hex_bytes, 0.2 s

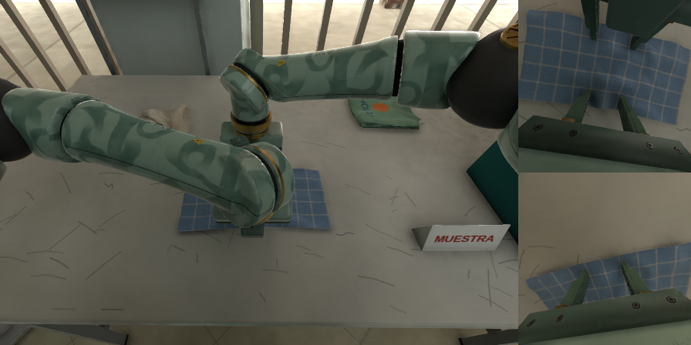R -14 401 336, 0 100 -3, 100 0 1, 59. L -9 399 228, 0 94 34, 100 0 0, 51. Base. Head 0 50. Camera 415, 0 76 64, 100 0 0

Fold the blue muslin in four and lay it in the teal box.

8008008008008008008B77F98007F08008008008B6800800800800800
